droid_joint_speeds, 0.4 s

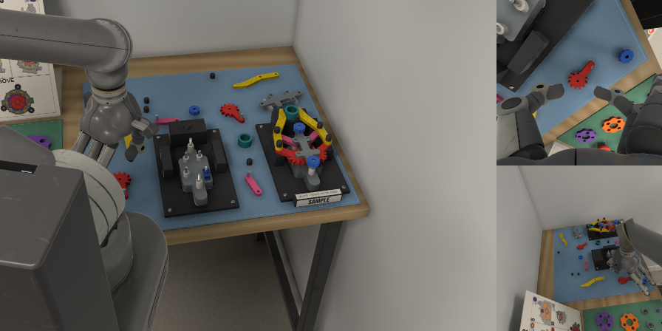R joints -79 68 -83 138 54 85 126, 392 66 850, -5 2 -100, -90 43 5, 50, tips 0 -38 159, 30 125 156, 0 35 161, -30 124 157. Torso joints 734. Base. Camera -352 -259 1658, 70 6 -71, 14 -99 5

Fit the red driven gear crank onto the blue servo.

[0.00, 0.03, 0.05, -0.01, 0.05, -0.01, 0.00, 0.67, 0.000, 0.000, 0.000, 0.000, 0.000, 0.000, 0.000, 0.000, 0.000, 0.000, 0.000, 0.000, 0.000, 0.000, 0.000, 0.000]
